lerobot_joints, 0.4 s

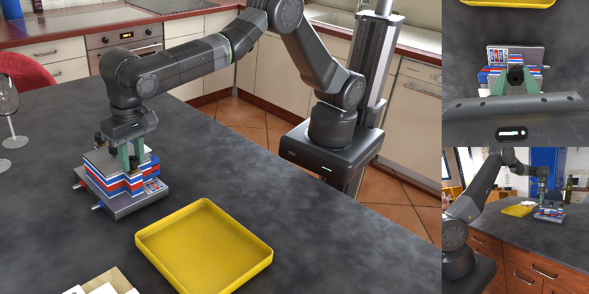R joints 10 57 39 0 83 -99, 727 -186 119, 0 0 -100, 100 -2 0, 28. Torso joints 529. Base. Camera 1165 430 628, -66 -53 -53, -65 76 4
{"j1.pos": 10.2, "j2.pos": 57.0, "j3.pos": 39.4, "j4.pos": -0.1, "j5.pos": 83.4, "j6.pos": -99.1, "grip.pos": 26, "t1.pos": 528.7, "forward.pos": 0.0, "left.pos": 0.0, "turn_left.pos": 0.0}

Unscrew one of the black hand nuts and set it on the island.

{"j1.pos": 10.5, "j2.pos": 56.8, "j3.pos": 39.5, "j4.pos": 0.0, "j5.pos": 83.5, "j6.pos": -153.3, "grip.pos": 0, "t1.pos": 528.9, "forward.pos": 0.0, "left.pos": -0.2, "turn_left.pos": 0.0}
